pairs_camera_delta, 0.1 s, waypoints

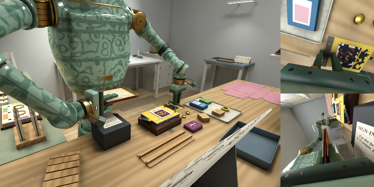R -105 19 642, 61 -24 75, -6 94 34, 12. L 221 53 972, -3 93 38, -73 24 -64, 27. Base. Camera 1212, 3 -93 -36

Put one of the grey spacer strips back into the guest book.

R: position x=+0 y=+0 z=-1 rotation rx=-0.2 ry=-0.3 rz=+0.6 grip=-12 | L: position x=+0 y=+2 z=+1 rotation rx=-0.6 ry=+0.7 rz=-0.1 | base forward=+0 left=+1 turn_left=+0.0
